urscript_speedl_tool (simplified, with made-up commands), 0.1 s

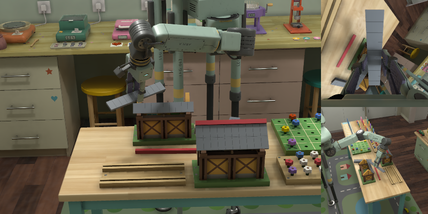R -98 619 1491, -13 90 41, -51 -42 75, 36. Base. Camera 831, -1 41 91, 100 3 0

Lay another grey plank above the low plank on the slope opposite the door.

speedl(in_tool([-0.103, -0.013, 0.000, -0.26, -0.17, 0.61]), a=5)
rq_move(205)
set_base([0.000, 0.000, 0.00])
